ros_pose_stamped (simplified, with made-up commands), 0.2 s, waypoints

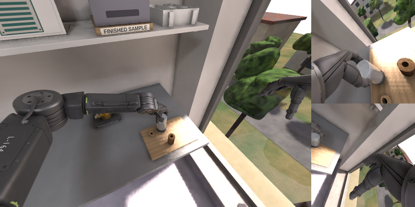R 372 -382 1163, 0 0 -100, 100 0 0, 81, tips 13 -10 103, 18 89 104, 3 90 105, -11 90 102, -24 88 86. L 528 -61 923, 0 0 -100, -74 68 0, 45, tips 13 -12 104, 20 -70 105, 5 -69 105, -8 -34 54, -17 -33 48. Base. Camera 136 -7 1412, 72 -4 -69, -6 -100 0
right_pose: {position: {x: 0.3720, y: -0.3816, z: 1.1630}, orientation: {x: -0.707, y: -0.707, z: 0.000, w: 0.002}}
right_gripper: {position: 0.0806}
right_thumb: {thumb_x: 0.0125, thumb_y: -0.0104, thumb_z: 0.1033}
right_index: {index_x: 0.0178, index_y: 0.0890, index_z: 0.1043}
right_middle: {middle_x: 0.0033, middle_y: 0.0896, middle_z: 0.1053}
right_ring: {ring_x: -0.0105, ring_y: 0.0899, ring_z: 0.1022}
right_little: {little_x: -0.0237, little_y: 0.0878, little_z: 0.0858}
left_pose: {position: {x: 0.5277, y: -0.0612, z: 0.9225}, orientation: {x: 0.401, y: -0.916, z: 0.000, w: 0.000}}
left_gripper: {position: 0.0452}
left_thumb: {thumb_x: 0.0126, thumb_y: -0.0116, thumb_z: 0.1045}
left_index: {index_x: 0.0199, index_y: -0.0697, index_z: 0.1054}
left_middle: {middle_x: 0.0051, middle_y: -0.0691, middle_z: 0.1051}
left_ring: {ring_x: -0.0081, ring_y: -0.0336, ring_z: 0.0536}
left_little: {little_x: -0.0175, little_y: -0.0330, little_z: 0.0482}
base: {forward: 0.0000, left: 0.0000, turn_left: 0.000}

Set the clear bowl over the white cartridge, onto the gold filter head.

right_pose: {position: {x: 0.3720, y: -0.3811, z: 1.1633}, orientation: {x: -0.707, y: -0.707, z: 0.000, w: 0.001}}
left_pose: {position: {x: 0.5440, y: -0.0060, z: 0.9822}, orientation: {x: 0.499, y: -0.866, z: 0.018, w: -0.014}}
left_gripper: {position: 0.0308}
left_thumb: {thumb_x: 0.0147, thumb_y: -0.0340, thumb_z: 0.0996}
left_index: {index_x: 0.0189, index_y: -0.0567, index_z: 0.1034}
left_middle: {middle_x: 0.0051, middle_y: -0.0571, middle_z: 0.1021}
left_ring: {ring_x: -0.0081, ring_y: -0.0336, ring_z: 0.0509}
left_little: {little_x: -0.0167, little_y: -0.0331, little_z: 0.0451}
base: {forward: -0.0003, left: -0.0006, turn_left: -0.001}
